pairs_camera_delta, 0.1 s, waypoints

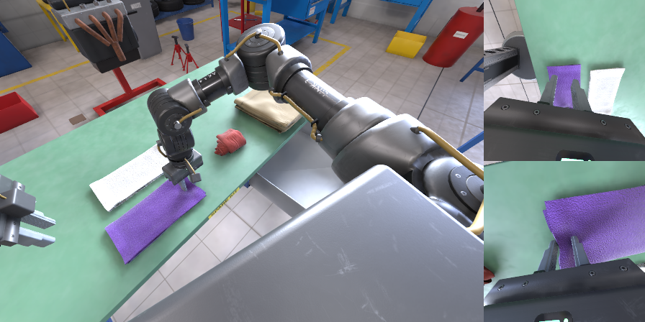R -180 77 622, -7 65 76, -64 55 -54, 28. L -376 135 352, 0 59 81, -50 -70 51, 28. Base. Head -30 54. Camera 1365, 0 -59 -81

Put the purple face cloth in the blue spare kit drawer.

R: position x=+0 y=+2 z=+1 rotation rx=+0.4 ry=+0.3 rz=-0.2 grip=-1 | L: position x=+0 y=+0 z=+0 rotation rx=+0.2 ry=-0.2 rz=+0.1 | base forward=+0 left=+0 turn_left=+0.0 | head pan=+0.3 tilt=+0.0
